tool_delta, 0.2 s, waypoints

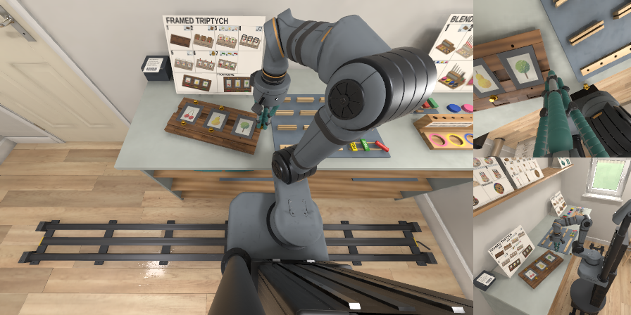R 100 480 397, 0 100 0, 97 0 22, 13. Base. Camera 564, 0 89 47, 100 0 0

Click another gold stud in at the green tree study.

R500453506501500500493 B500500500
